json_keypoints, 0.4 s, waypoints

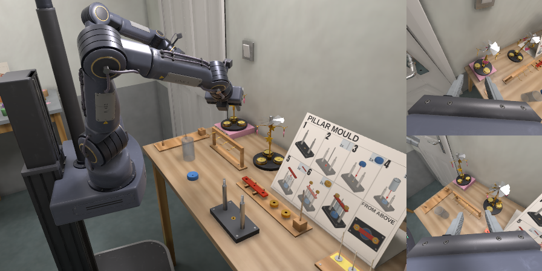R 486 -157 308, 42 60 -68, 82 -58 0, 50. L 508 395 308, 68 -32 -66, -43 -90 0, 50. Camera 123 -1080 699, 24 86 -45, 95 -30 -6
{"right": {"points": [435.0, -229.3, 389.2, 457.3, -136.8, 308.2, 514.6, -177.3, 308.0]}, "left": {"points": [426.6, 433.6, 387.8, 493.1, 363.5, 308.3, 523.0, 426.8, 308.4]}}

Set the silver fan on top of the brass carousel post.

{"done": true}
